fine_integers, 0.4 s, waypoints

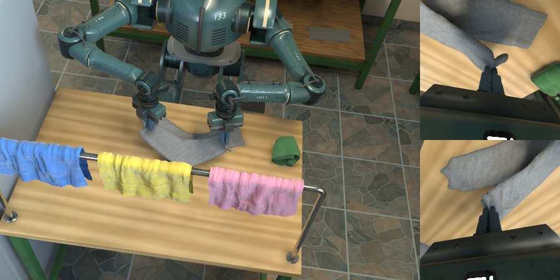R 436 -125 903, 0 0 -100, 54 84 0, 4. L 456 134 901, 16 6 -99, -38 93 0, 4. Base. Camera 1476 117 2210, -61 -2 -79, -12 99 7
43635,-12481,90315,8824,30108,33,358,45609,13362,90101,-5698,29208,501,381,0,0,0

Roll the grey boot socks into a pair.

41710,-12275,88670,8775,30129,42,520,43678,13560,88399,-5697,29218,510,582,2,11,2
